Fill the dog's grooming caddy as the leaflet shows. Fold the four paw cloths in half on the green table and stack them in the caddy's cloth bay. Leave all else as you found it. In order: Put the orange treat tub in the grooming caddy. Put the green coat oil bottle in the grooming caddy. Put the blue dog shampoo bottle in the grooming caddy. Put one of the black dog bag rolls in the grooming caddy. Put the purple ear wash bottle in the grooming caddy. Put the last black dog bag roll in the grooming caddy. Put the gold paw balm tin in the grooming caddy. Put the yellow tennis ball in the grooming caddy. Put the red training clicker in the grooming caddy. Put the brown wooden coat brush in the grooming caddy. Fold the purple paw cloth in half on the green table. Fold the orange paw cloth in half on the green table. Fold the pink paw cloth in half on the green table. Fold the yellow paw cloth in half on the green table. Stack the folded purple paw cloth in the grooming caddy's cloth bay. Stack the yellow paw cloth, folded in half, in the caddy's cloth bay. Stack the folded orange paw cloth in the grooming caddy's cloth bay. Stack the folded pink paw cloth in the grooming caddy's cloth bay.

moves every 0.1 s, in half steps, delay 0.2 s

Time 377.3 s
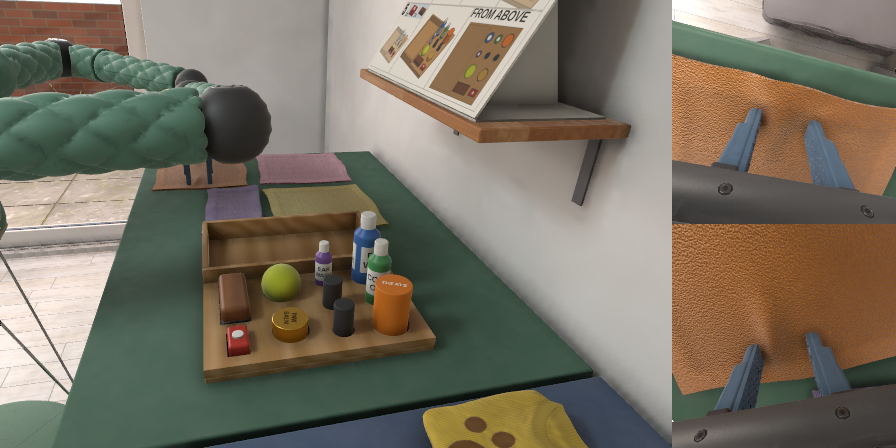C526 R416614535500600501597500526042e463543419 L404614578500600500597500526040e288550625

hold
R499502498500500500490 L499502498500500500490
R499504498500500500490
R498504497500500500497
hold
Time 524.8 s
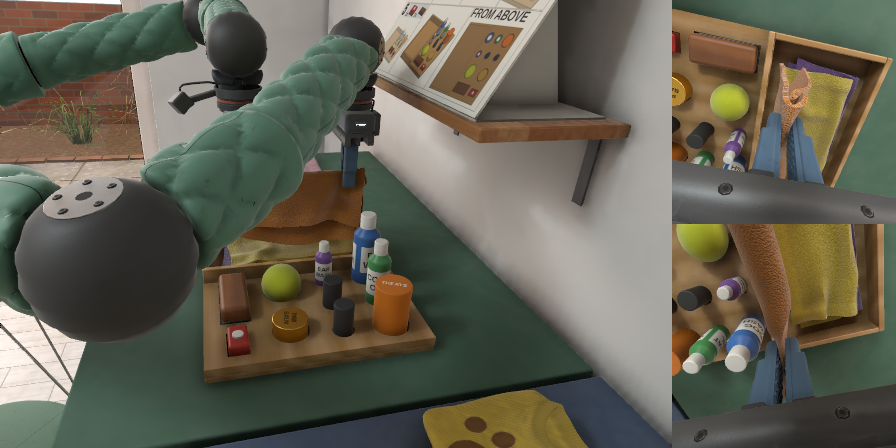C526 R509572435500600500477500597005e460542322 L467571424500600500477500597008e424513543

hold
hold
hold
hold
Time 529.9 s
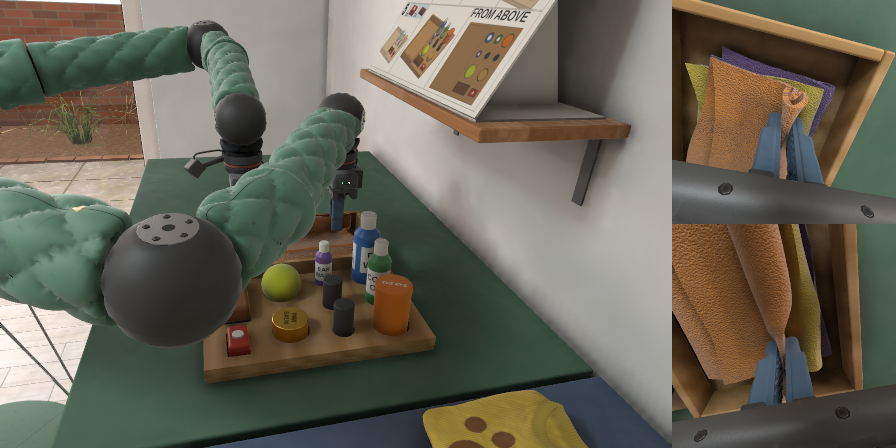C526 R505603457500600500475500597006e466556337 L463603445500600500475500597008e418529562

R494486513 L493488511
R496482505 L494484506
R498476501 L497478502
R498472501 L498472501
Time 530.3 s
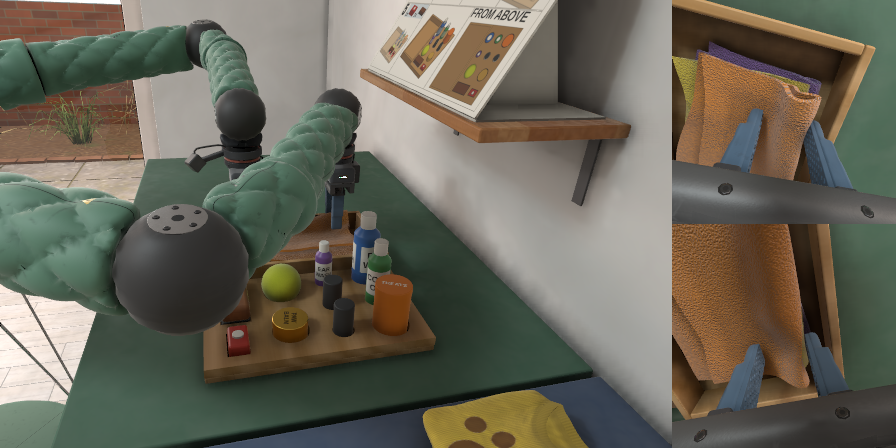C526 R504601460500600500475500597040e466555340 L462601448500600500474500597040e416529564

R498474501 L497472499
R498478501 L498476501
R498486501 L498486501
hold
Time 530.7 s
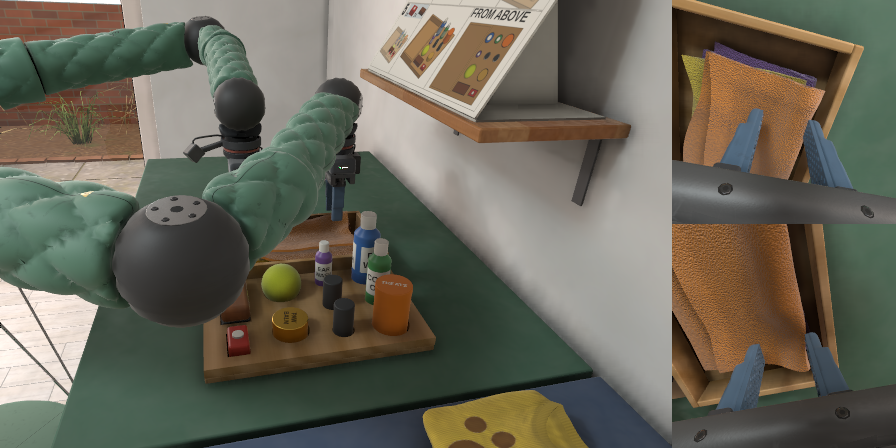C526 R504597460500600500475500597040e466553340 L462597448500600500474500597040e416526565

hold
hold
R496496505 L495496508499502498500
R496494509501502502500 L494496516499506498500e493506511
R496494517501508502500 L491496531500512500500e484506524
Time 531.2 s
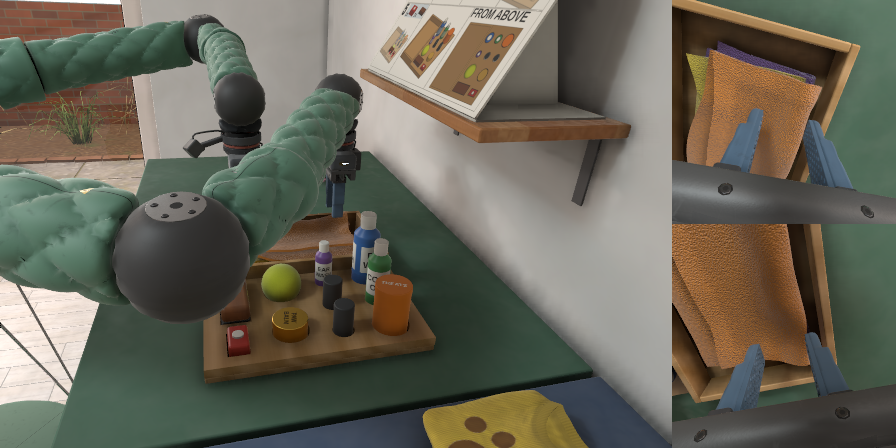C526 R504595460500600500475500597040e467552340 L462595449500600500474500597040e415526565

R495494522500516500500 L491494546500516500500e476506534
R491494531500522500500 L489494564500520500500
R491492539500526500500 L487492577500526500500
R491492539500528500500 L486494582500528500500
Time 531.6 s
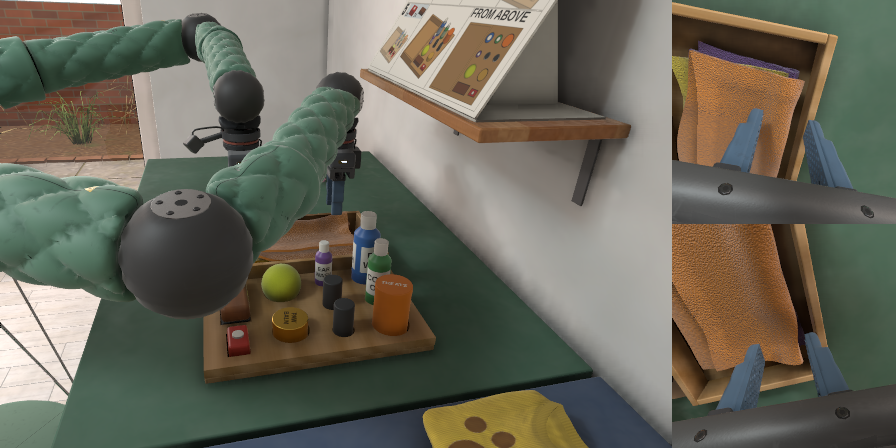C526 R504595463500600500481500598040e467552342 L461595454500600500482500598040e412525570

R491492539500528500503 L487494584500528500503
R491494539500530500500 L489494583500528500500e446512558
R490494540499530498504 L491494584500530500504e446508553
R490494540499528498500 L495494581500530500500
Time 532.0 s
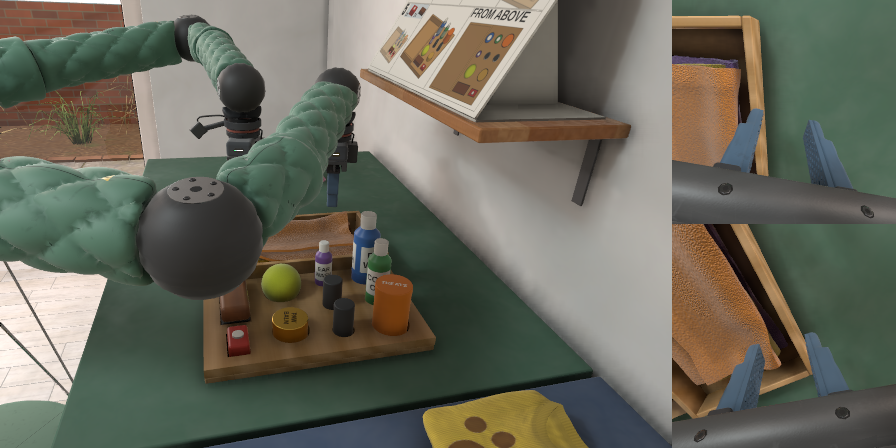C526 R503594470499600500500500600040e468552349 L459594471500600499501501600040e402527583

R490496540502528499500 L496496583500528500500
R488498541502528499500 L499498584502528499500
R488498541500528500500 L499500584503528501500
R488498541500528500500 L502500582501528502500e457512532
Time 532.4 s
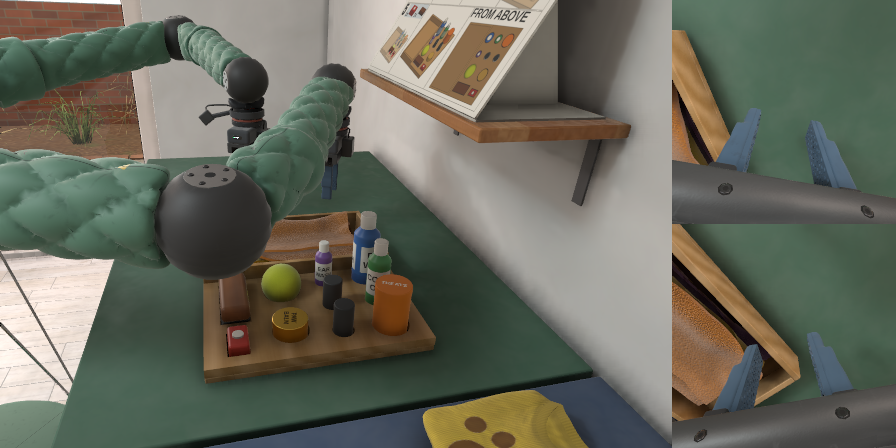C526 R501594480500600500524500597044e470552359 L458594491500600499525501597044e386530597

R488500541500528500504 L505500582500528500504
R486500542500528500500 L506498581500528500500
R486500542498528501500 L505500579498528501500
R486500542498528501500 L505500579498528501500
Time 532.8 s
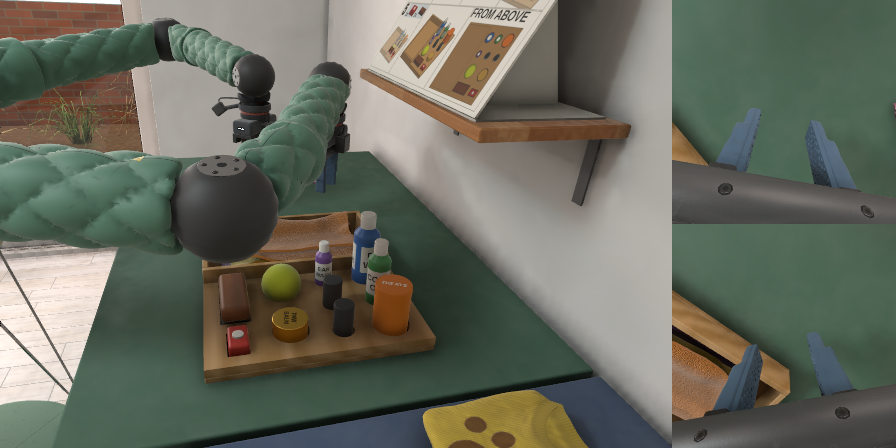C526 R499594488500600500541500591047e470552366 L459594507500600499542501591048e378531603

R485500543498528501500 L506502581498528501500e463510521
R483500544498530501500 L508500580498528501500
R481500545498530501504 L510500579498528501504
R482502550498528501500 L514500581499528503500
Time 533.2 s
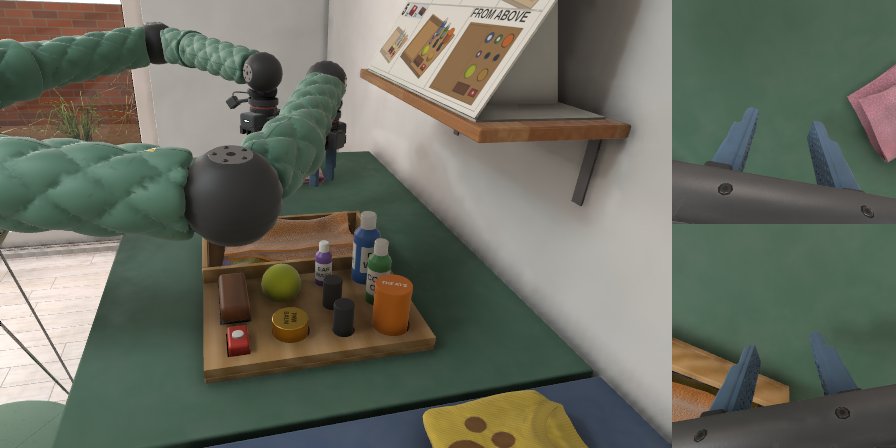C526 R496595498499600499559502581048e471552375 L461595524498600497560503580048e368534610

R483502551498528501505 L514502581499528503505
R485504555499528503500 L517502584498528501500
R485504559499528503500 L520504587498530501500e489508505
R487504565499528503500 L522504588499528503500
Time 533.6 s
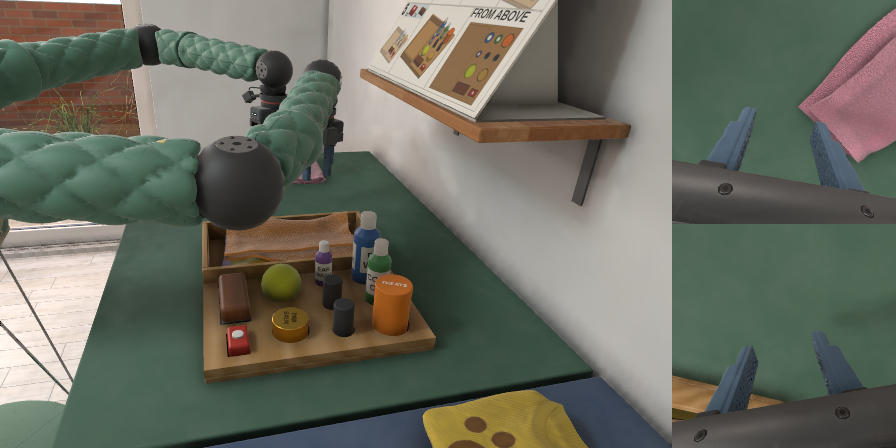C526 R493596510497600497576504564053e470553389 L464596544496600496576506564053e359537614

R491504565498526501500 L524504587499526503500
R492504566498526501500 L527504587499526503500
R493508568499526503500 L527506587501526502500
R494510570499526503500 L530508588501524502500e517508494
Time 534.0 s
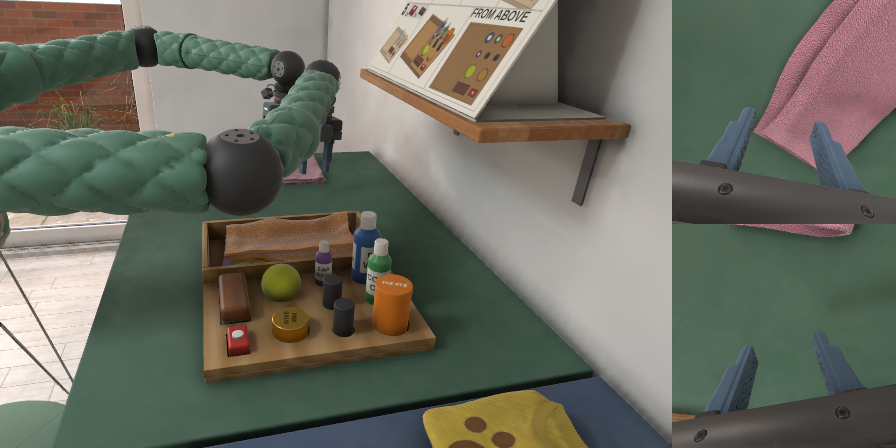C526 R491597524494600497587507548053e467553404 L470598562493600495588508547053e357538615

R494508570499524503500 L531508587501524502500e527508490
R493508571499524503500 L529508583499524503500e530508488
R493512571501524502500 L528512582499524503500e532514487
R496518564500518500500 L523518573500518500500e530514488
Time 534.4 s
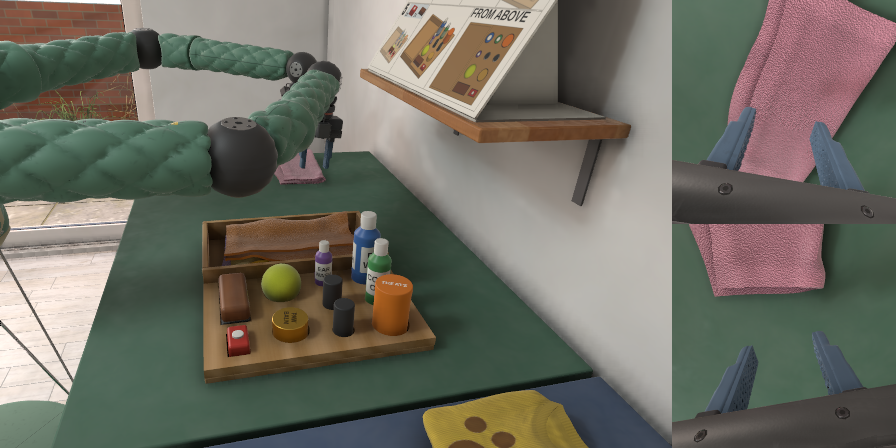C526 R491600539491600497595510531053e462554420 L477600581490599497595510531053e359539614

R500526552499512498500 L516524556502512499500
R499530539 L511526540
R499524524502502499500 L506524525502502499500
R499516510 L500518512
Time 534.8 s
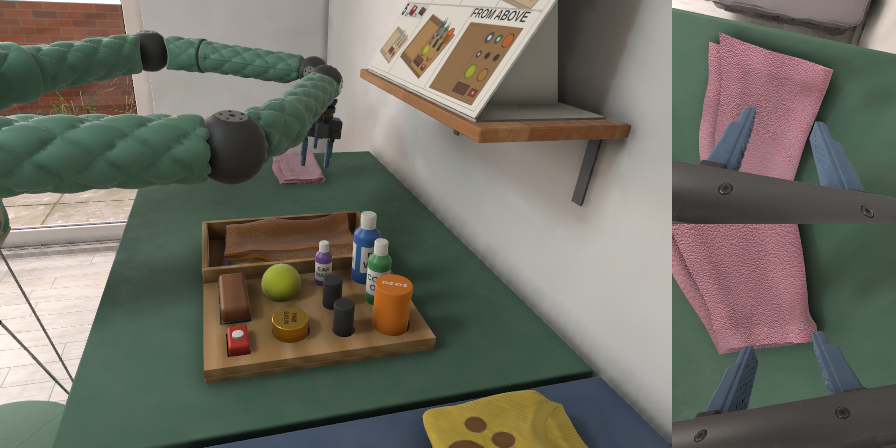C526 R490604551490599497597511520053e458555431 L481604595489599497597512520053e361540613

R500508504 L499508506
R500502500 L498500501
hold
hold
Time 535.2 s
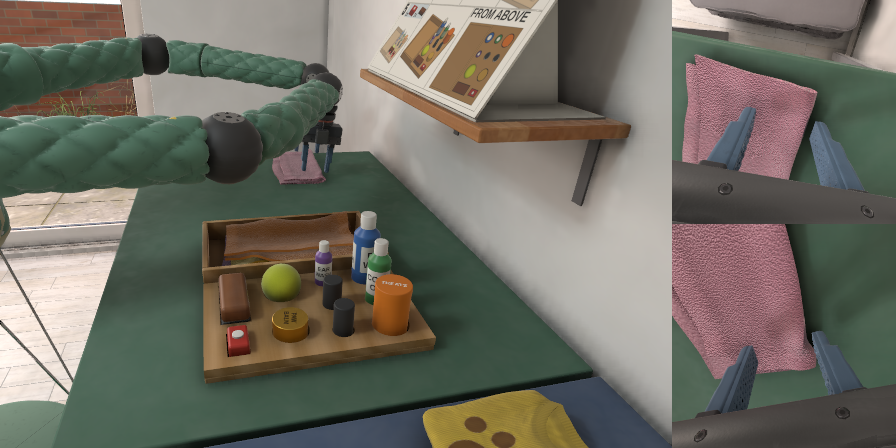C526 R491609555490599498598510519053e455557435 L482609599489599497598511519053e362542613

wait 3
R498496494 L500494496
L500494493
R498496494
hold
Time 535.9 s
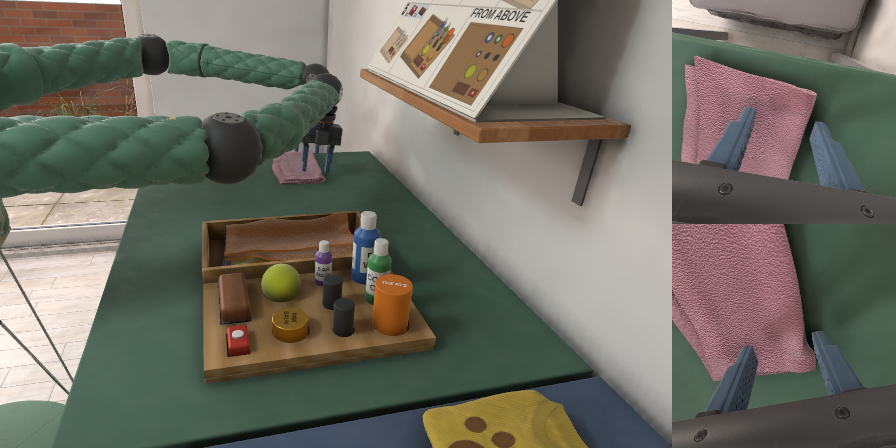C526 R491609555490599498598510519053e456557435 L482609599489599498598511519053e362542613

hold
hold
R499502498 L499502498
R499508498 L499508498
R499512498 L499512498
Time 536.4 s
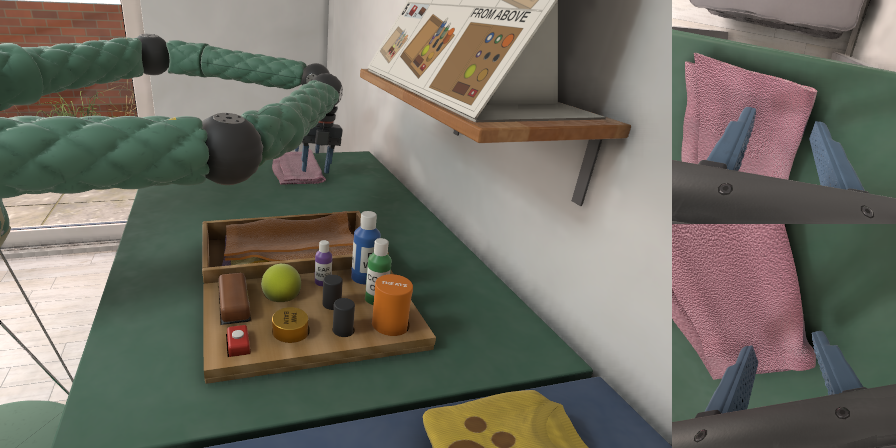C526 R491609555490599498598510519053e456557435 L482609598489599498598511519053e362542613

R501512497 L499512498
R500508496 L499508498
R498504497 L498502497
L498498497
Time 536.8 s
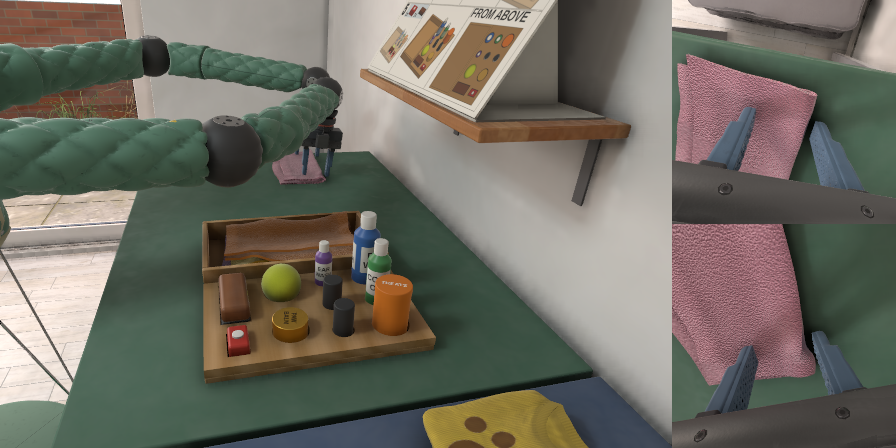C526 R491612555490599498598510519053e456559435 L483612598489599498598511519053e362543613

hold
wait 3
R498498497 L499498498
R498500497 L499502498
R498502497 L498502497
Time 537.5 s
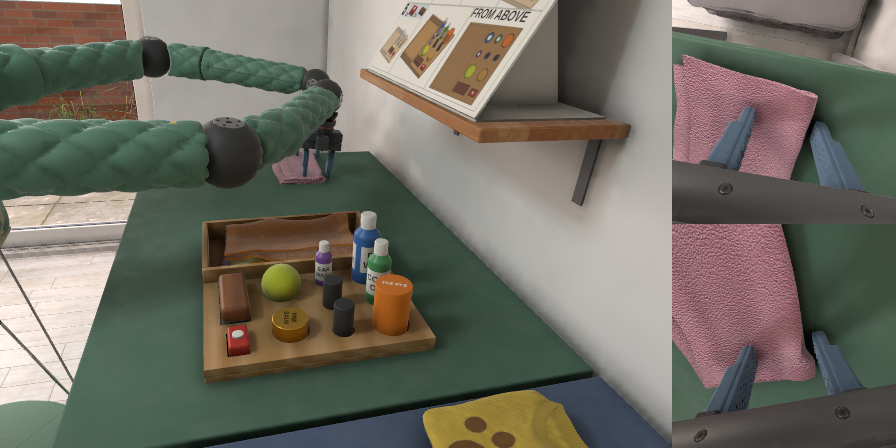C526 R491613555490599498598510519053e456559435 L483613598489599498598511519053e362544613

R499502498 L498502497
R498502497 L498502497
R496502498500500500497 L498502497500500500497
R496502498 L496500498
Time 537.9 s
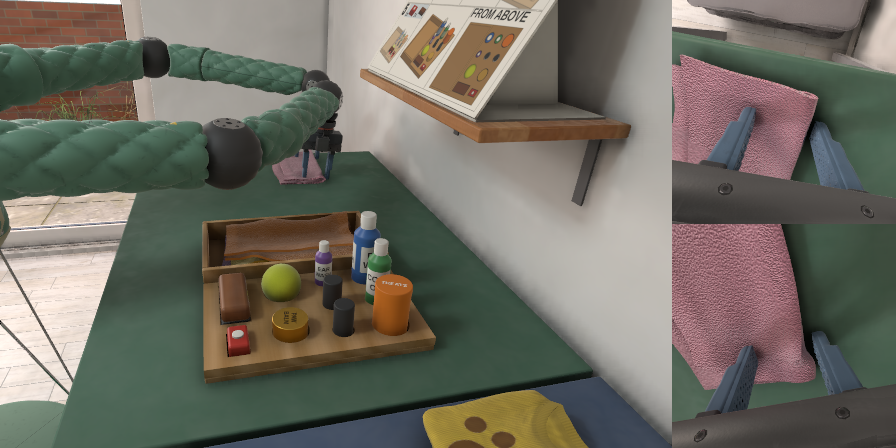C526 R491613555490599498598510519053e456559435 L482614598489599498598511519053e362544613

R493500497500500500492 L493500497500500500492
R491500496 L493500497
R492500495500500500495 L493500497500500500495
R492500495 L492500495
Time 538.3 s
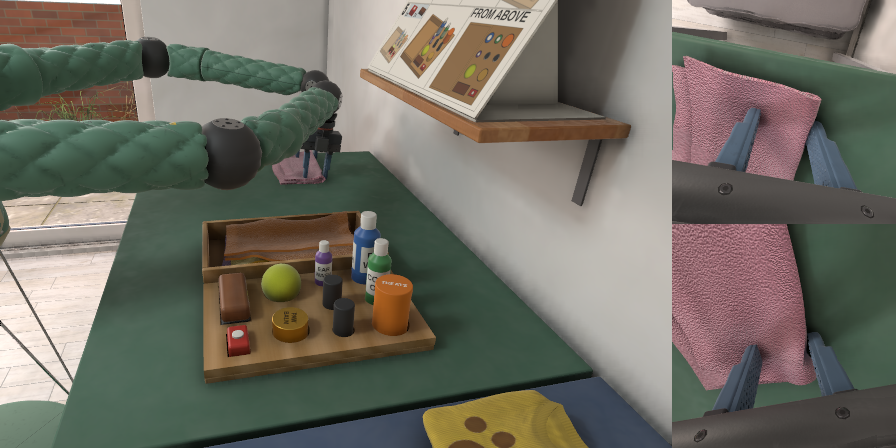C526 R491613555490599498598510519044e456559435 L482614598489599498598511519044e362544613

R493500497502500499496 L493500497500500500496
R491502496 L492500495
R492502495500500500496 L493500497502500499496
R491500496 L491500496
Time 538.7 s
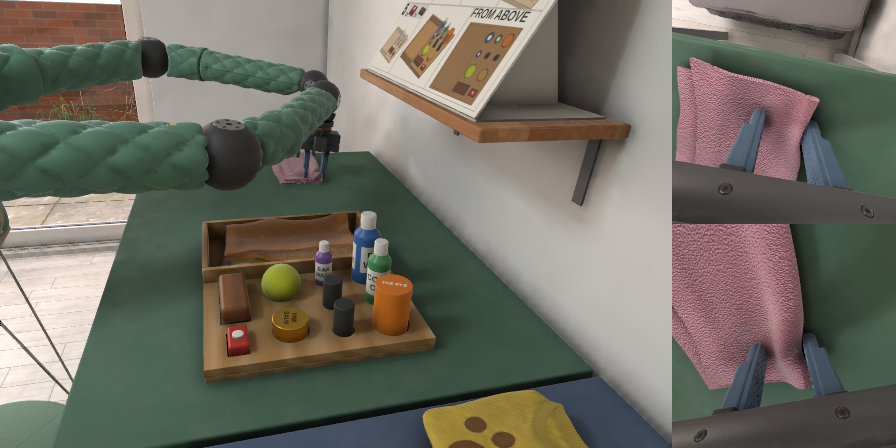C526 R490613554490599499598510519035e456560434 L481614598489599497598511519035e361544614

R493500497500500500495 L493500497500500500495
R491500496 L491500496
R493502497500500500496 L493500497500500500496
R491500496 L491500496
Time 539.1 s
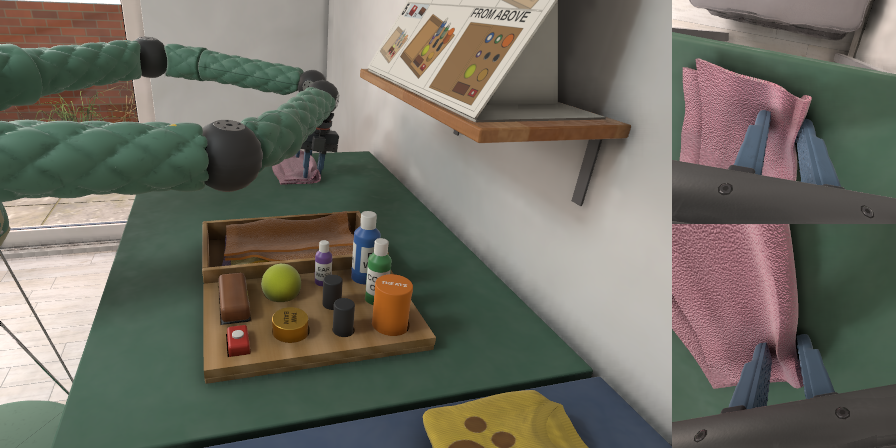C526 R489613554490599498598511519026e456560434 L480613598489599498598511519026e360544614

R491500496500500500495 L493500497500500500495
L492500498
R493502497502500499495 L493500497500500500495
R491502496 L492500498
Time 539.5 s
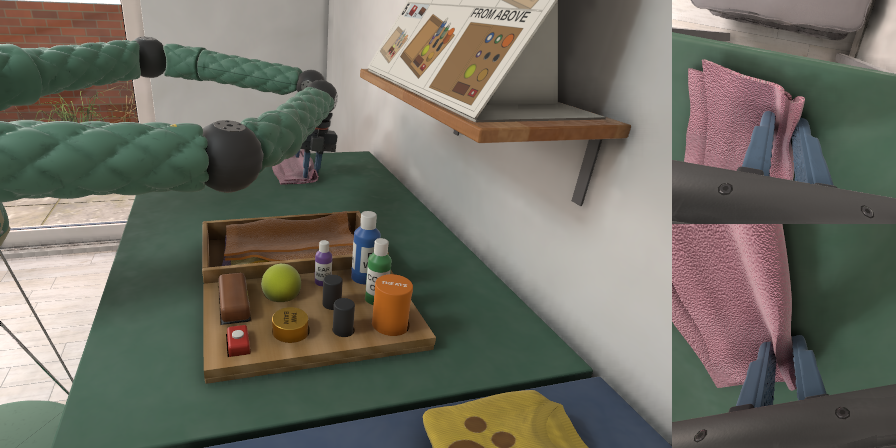C526 R487613554489599498598511519017e456560433 L479613598489599498598511518018e359544614

R491500496500500500495 L493500497502500499495
R491500496 L492500498
R491502496500500500494 L492500498500500500496
L493500497
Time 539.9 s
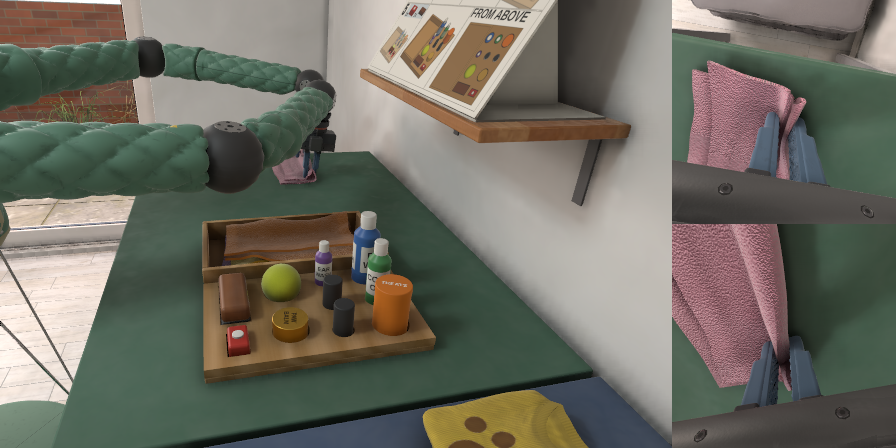C526 R487613554490599498598510519012e457560432 L478613597489599498598511518011e358544615

R493502497500500500495 L495502496500500500495
R493500497498500501495 L496502498500500500495
L496500498
R493502497
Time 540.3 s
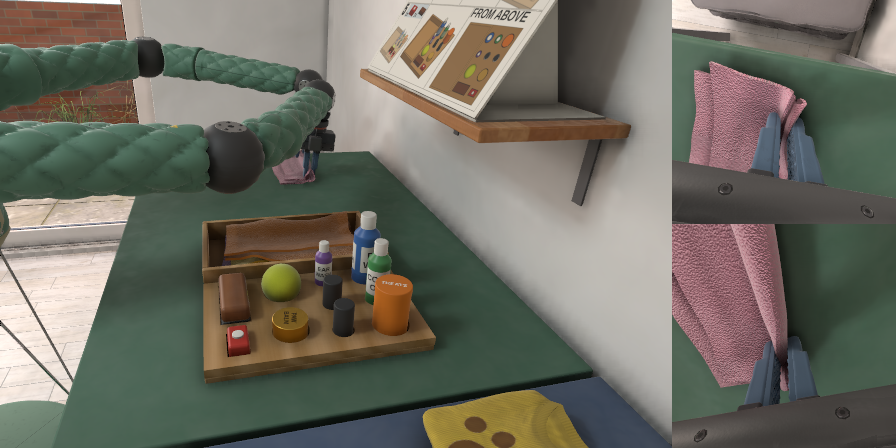C526 R486613554490600499598510519009e457560432 L477613597490599498598511518008e358544615

hold
hold
R491498496 L493496497
R488492496 L491488496
R485480495 L485476495
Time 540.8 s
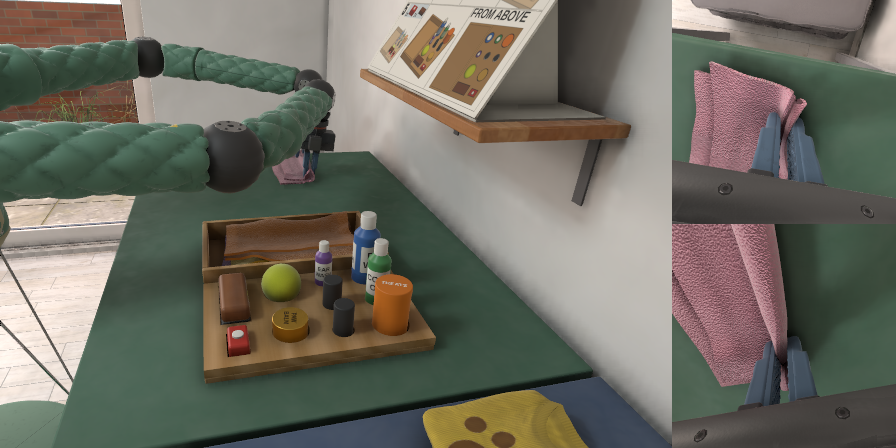C526 R486613554490599498598510519008e457560432 L477613597490599498598511518008e358544615

R480466494 L482462495
R476450492502500499500 L477448493502500499500
R473438491502500496500 L473438491503500498500e486480504
R472434489 L472434489502498496500
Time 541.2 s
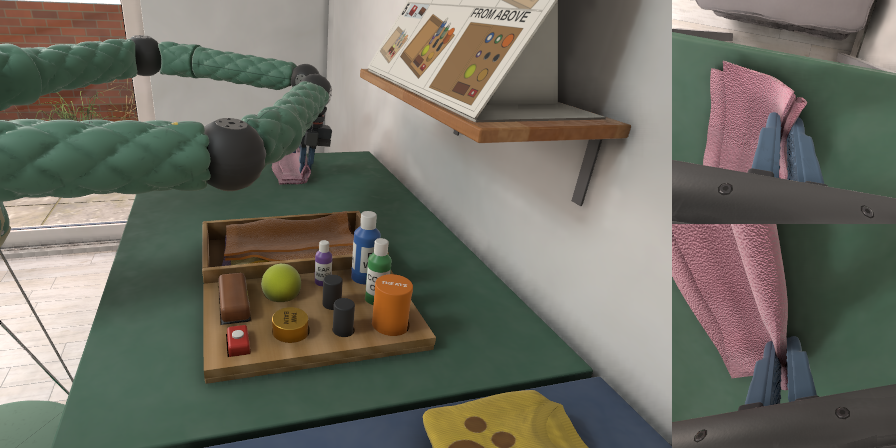C526 R482607553490600498598510519008e458557430 L474607597490599498598511518008e354543617

R470436490501498497500 L474434488
R473438491500500496500 L473436491501500497500
R475436490500500496500 L475438490500500496500
R473434487501500497500 L471434488501500494500
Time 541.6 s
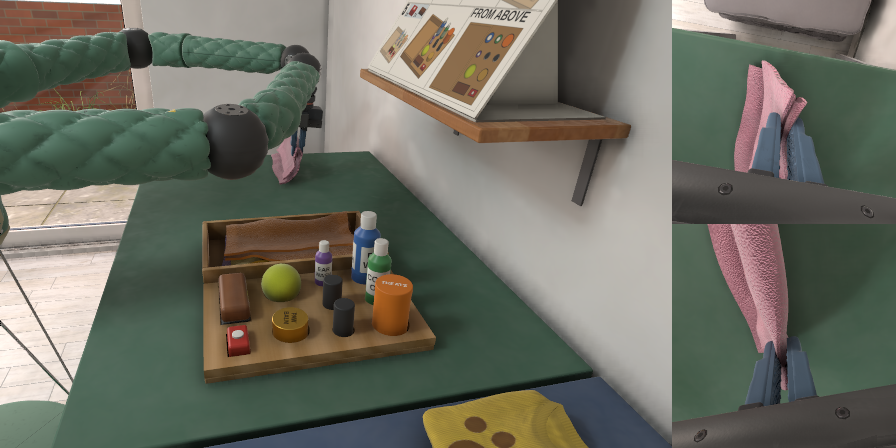C526 R477594552493600499598507519008e460550427 L469594595492600499598508519008e348538619

R473434484502498496500 L469434482501498494500
R475434476502496496500 L470434472501496497500e485482502
R478440465500492496500 L468438464501492497500
R483444454500490496500 L467444452501490497500
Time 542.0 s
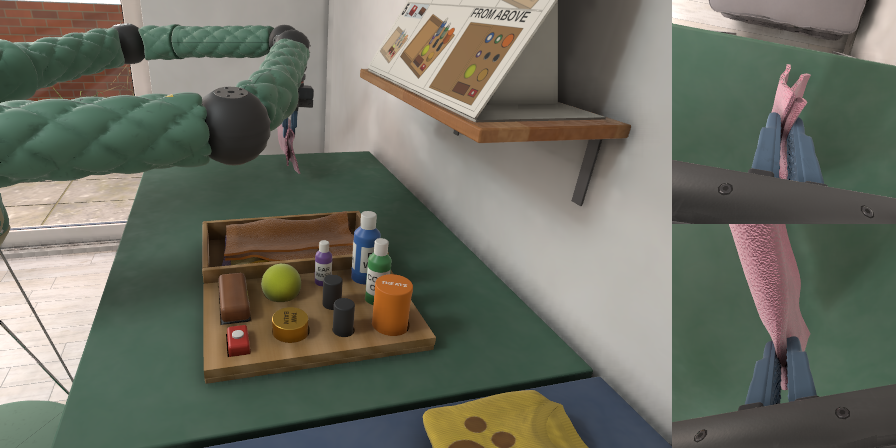C526 R472583550496600500598504520008e461545425 L463583592496600499598504520008e343536620

R486448448501486497500 L467448440501488497500
R492456439501482497500 L469456429501484497500
R501462431501478497500e515476445 L471464421502478496500
R511476424501476497500e515468438 L478474412501474497500e516488495
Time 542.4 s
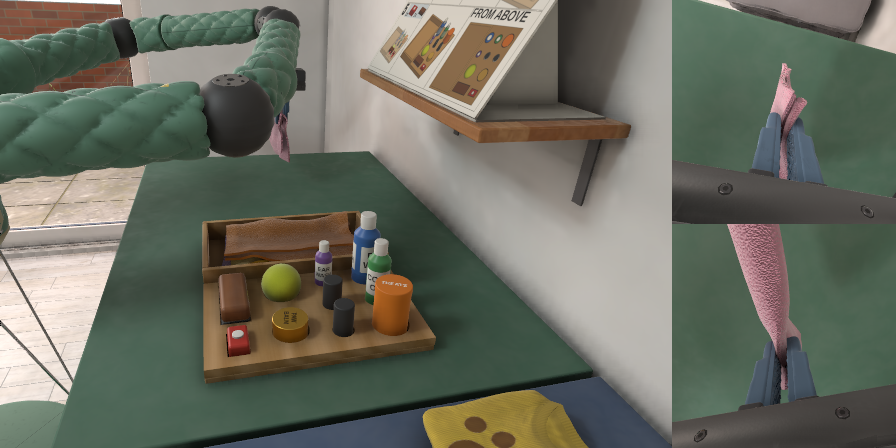C526 R469572540499600500596501528008e463539417 L457572582498600500596502527008e339532621

R519484422500474500500e516480435 L482484405499472498500e525488491
R523492421500470500500 L485492401500472500500e536490489
R526498425500470500500 L487498401500472500500e542496488
R527498424500470500500 L488498399498470501500e545490486
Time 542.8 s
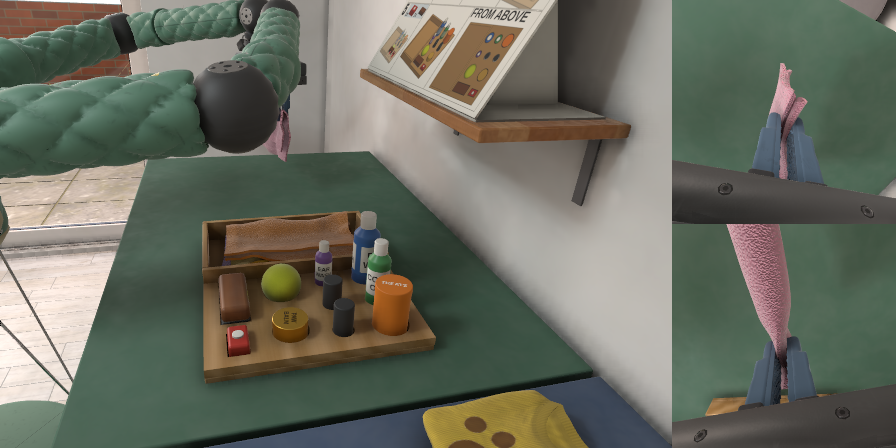C526 R471567525500600500590500544008e467533401 L452568564500600500590500544008e340529620

R526498425500470500500 L490496398498470501500
R522498427500472500500 L490494398500470500500
R522496427500472500500 L490498398500470500500
R522496429498470501500 L492498398498472501500e559490477
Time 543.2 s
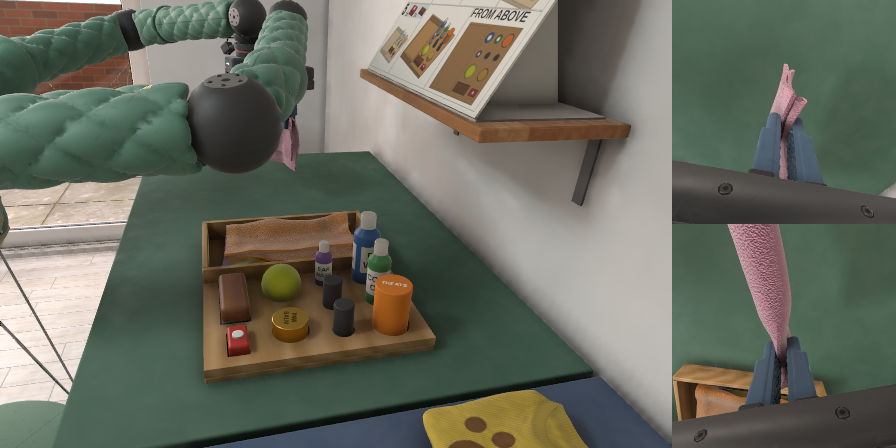C526 R477568510500600501578499562008e469534386 L449567544499600500579500562008e347526618

R521496432498470501500 L493498400498472501500e563484472
R524496433500472500500 L498496400500472500500e568480466
R524496433500472500500 L501496400499472498500e569484463
R526498436500472500500 L502496399499472498500e571484460
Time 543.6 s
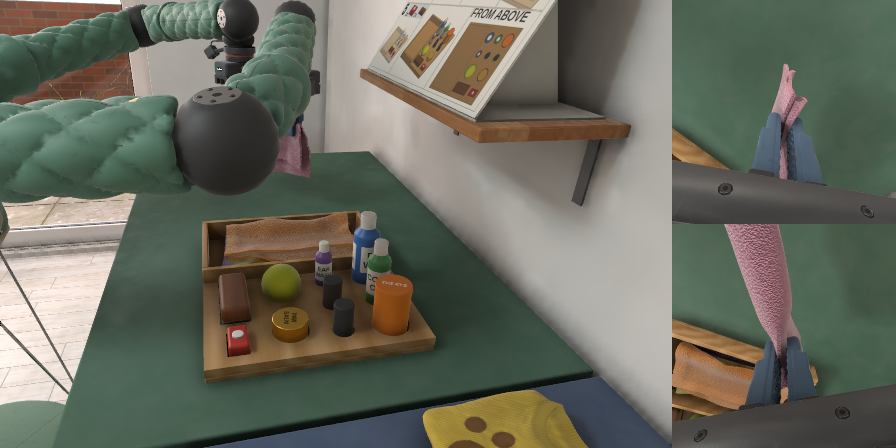C526 R482568495500600500564500577008e470536373 L448568523499600500564500577008e358523613

R527496438500472500500 L505496400500470500500
R529496437500472500500 L508498400500470500500
R530498439500472500500 L511498401498472501500
R528498440500472500500 L511496401497472499500e575484443
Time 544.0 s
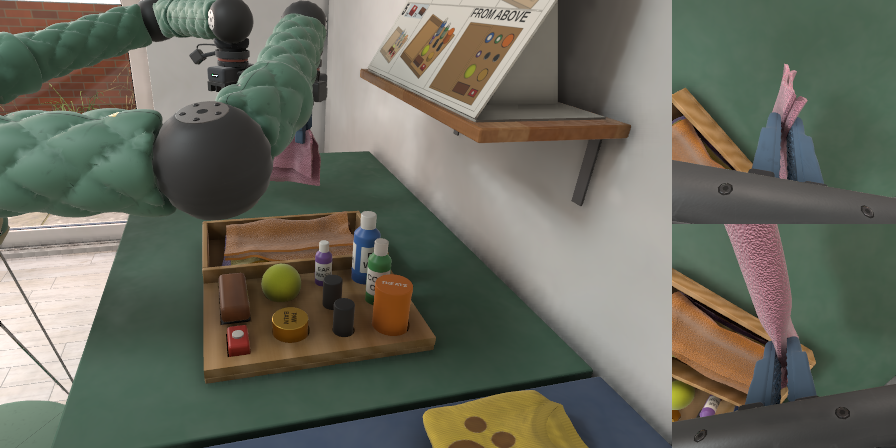C526 R488567480500600500545500589008e469537357 L449568499500600500545500589008e376517601

R526498441500470500500 L514496399499472498500e576480437
R523496443500472500500 L513496402500472500500e574482434
R525496442500472500500 L514498399500472500500e577488430
R524496440500472500500 L518498401500472500500e573488428
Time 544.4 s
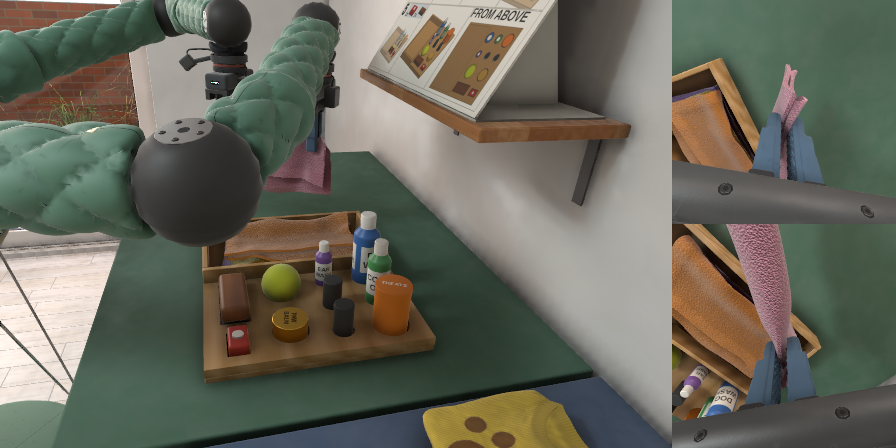C526 R494568468500600501526500597008e468539347 L452568479499600500526500596008e391512589

R523496443499472498500e490490459 L518498401499472498500e569488426
R521496444499474498500e488472458 L520496404499474498500e565490423
R524494445500474500500e489482460 L521494406499474498500e563490420
R524496445500474500500e489502464 L526496406500474500500e562494418
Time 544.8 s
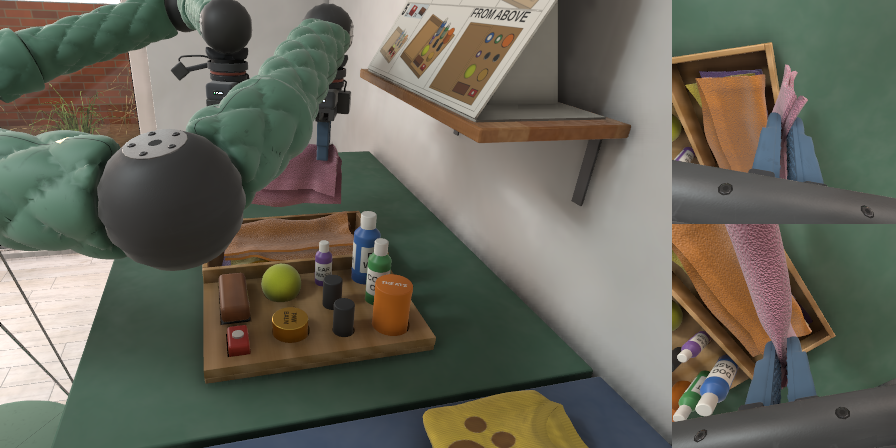C526 R499568456500600500506500600008e465536336 L456568458499600500507500600007e404507573

R528500444500474500500 L528498406500474500500e560496415
R528498444500476500500 L531498407499476498500e556498413
R527498445500478500500 L533498413499478498500e549500417
R521496454499480498500 L527496426499480498500e541504427
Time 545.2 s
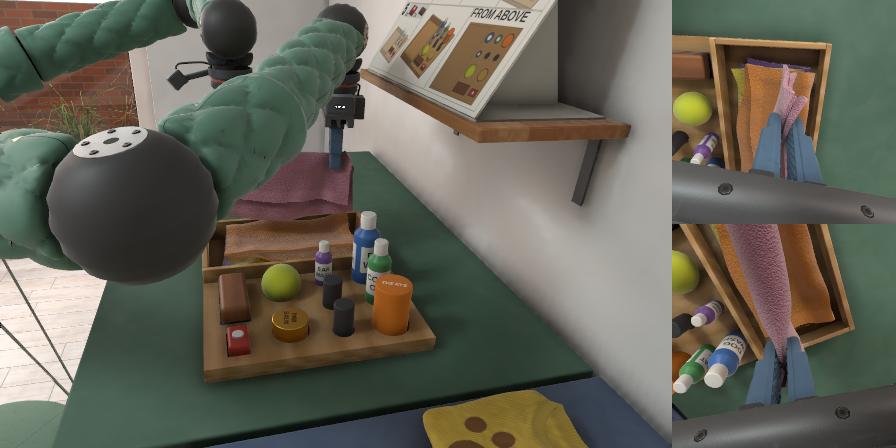C526 R505568444500600501488499599008e462536327 L462568438499600500489500599007e415504555

R516496466499484498500 L522496441499484498500e532506439
R510494479498488501500 L514496463499488498500
R506496487498492501500 L508498479
L502498492500496500500
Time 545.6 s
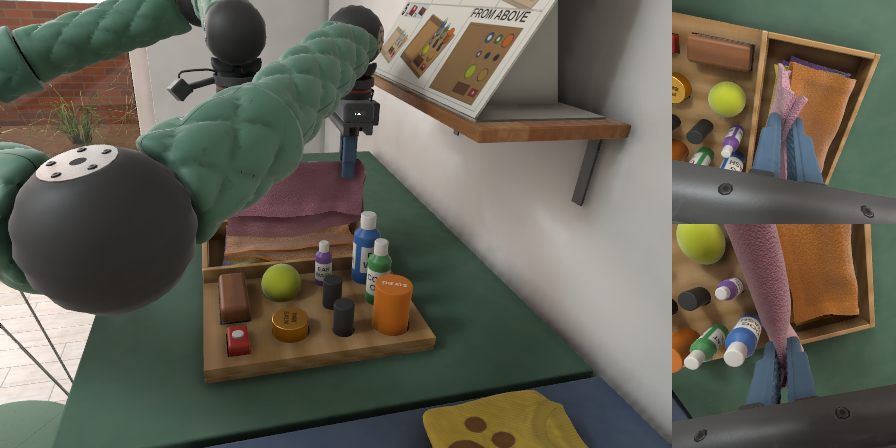C526 R509568436500600500478500597008e460536322 L466568426500600500478500598007e420503544

hold
hold
hold
hold
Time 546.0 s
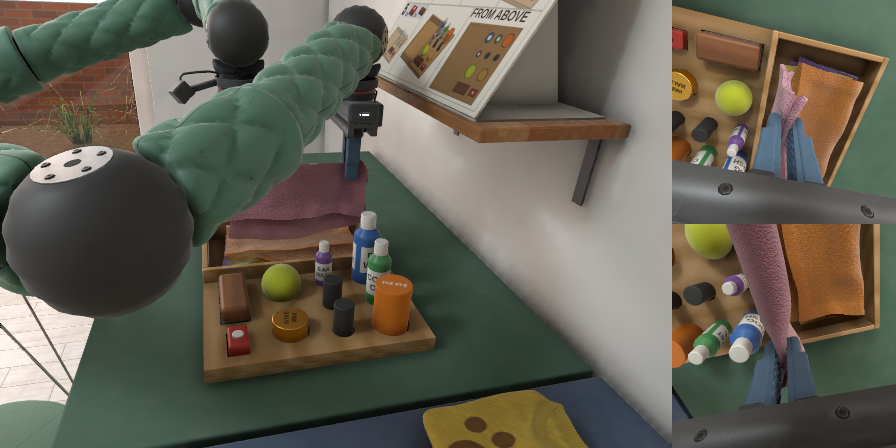C526 R510568435499600500475500597008e460536321 L467568424500600500476500597007e422503541

hold
R496496505 L496498505
hold
R496496505 L496496505
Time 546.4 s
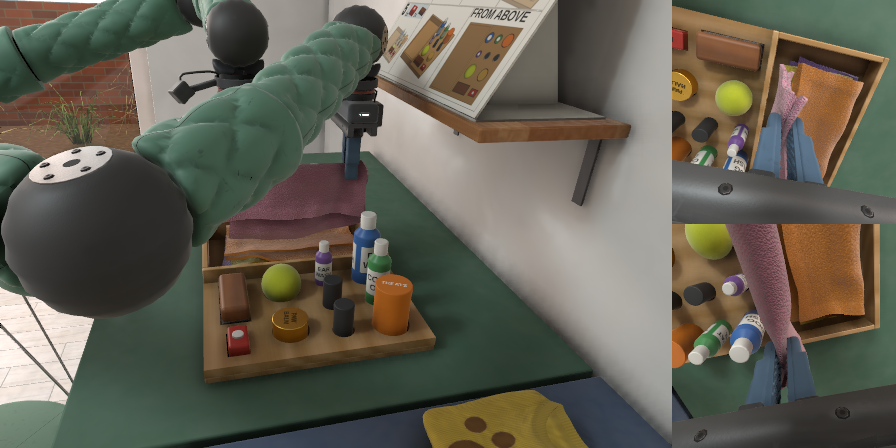C526 R510568434499600500476500597008e460536321 L467568424500600500476500597007e422503541

hold
hold
L498498501
hold
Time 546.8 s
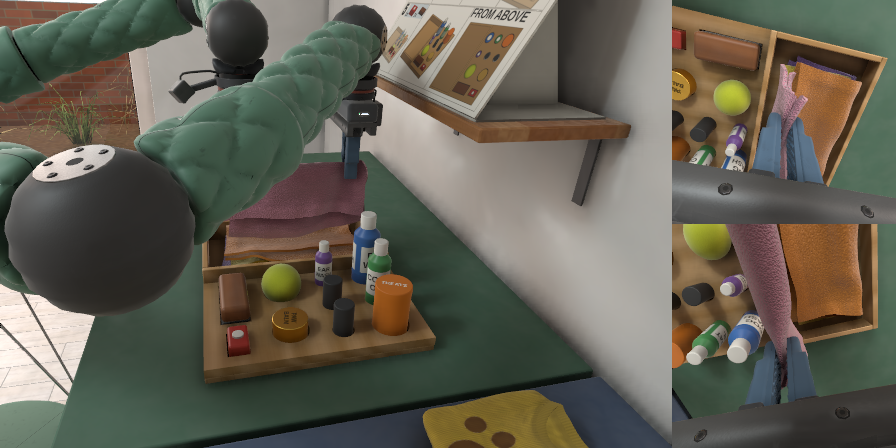C526 R509568435499600500475500597008e460536322 L467568424500600500476500597007e421503542

hold
hold
hold
R497500502 L496500500
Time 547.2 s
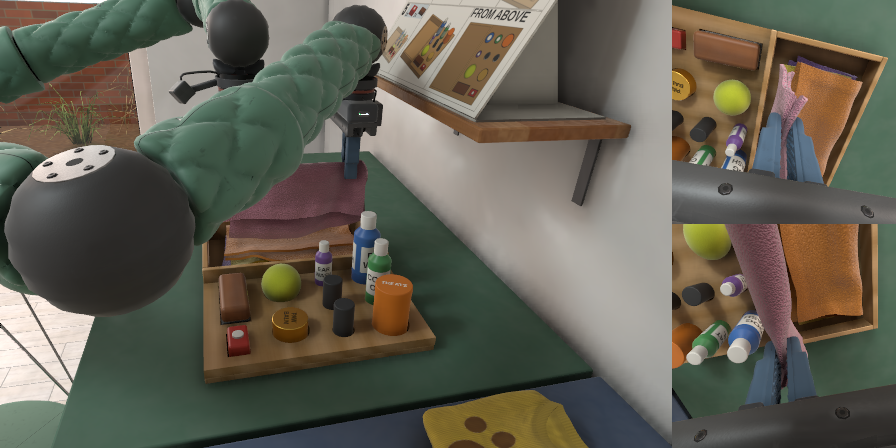C526 R509568435499600500475500597008e460536322 L467568424500600500476500597007e422503542

R498504501502498499500 L497504499499498498500
R499510498 L500510500
R499516498 L500516500
R499524498 L501526497
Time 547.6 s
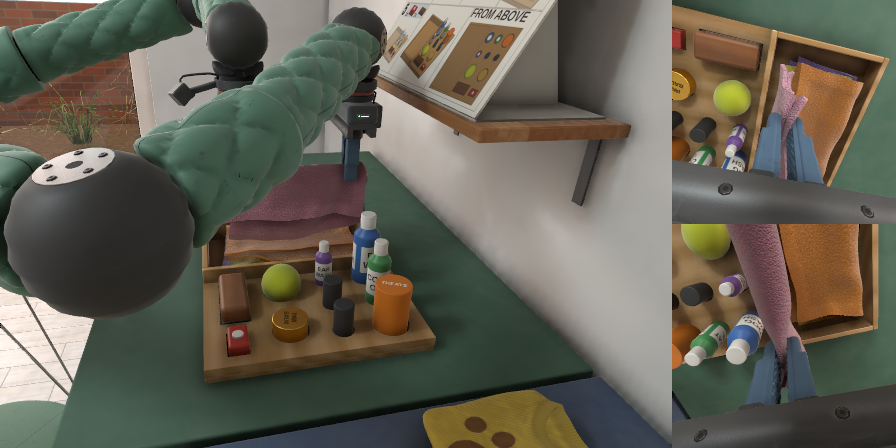C526 R509569435500600500475500597008e460537322 L467569424500600500476500597007e422503542

R502530499 L501532497500498500500
R502534499 L500534500
R499532503 L499530503e510522496
R496526509 L496526509
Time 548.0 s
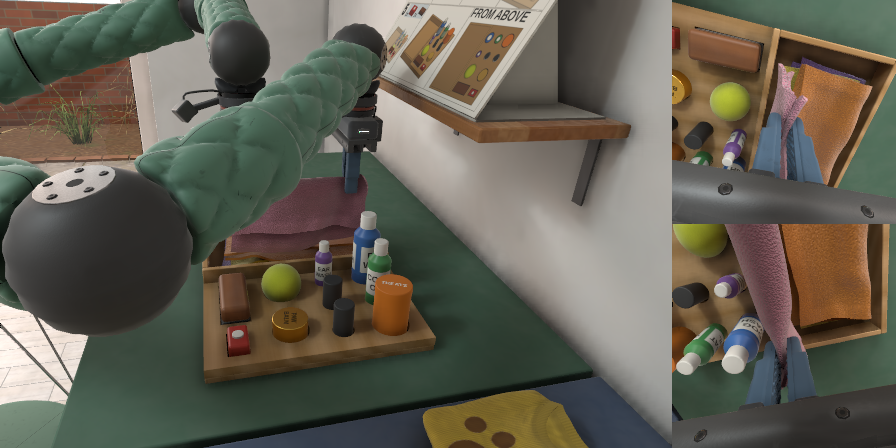C526 R510575434500600500475500597008e460540320 L468575423500600500475500597007e423506541

R494522516 L492522514
R494524516 L492524517
R494526513 L494526513
R495526508 L495528508
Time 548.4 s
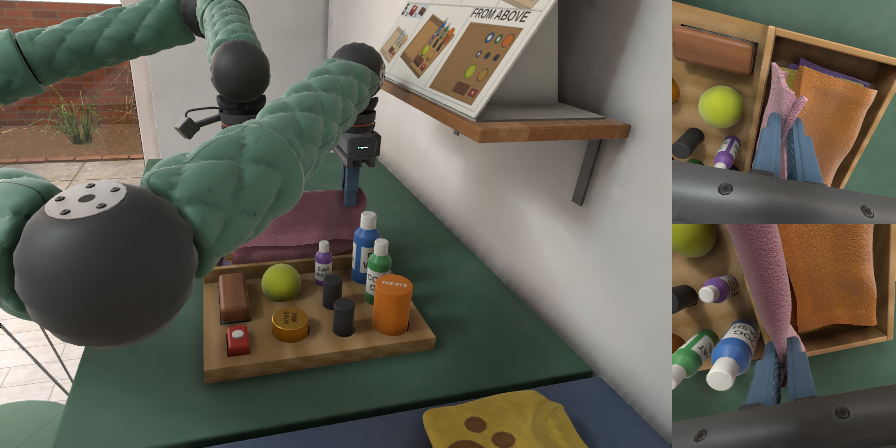C526 R510581436500600500475499597008e460542321 L467581425500600500475500597007e423509542

R495526508 L496528505
R494522513 L496524512
R491518520 L491518520
R490514525 L489512528e495512518
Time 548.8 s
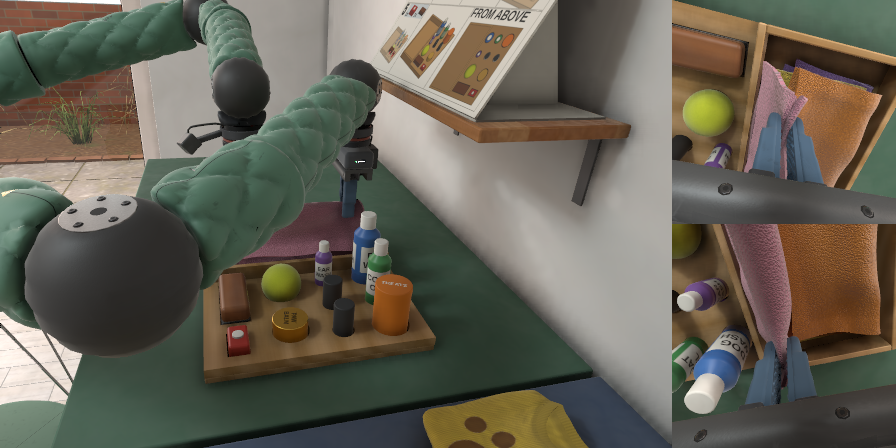C526 R509588439500600501475499597008e461546323 L467588427500600500475500597007e424513545

R489510528 L490510530
R489510528 L491510527
R489512528 L490512525
R493514526 L491514527
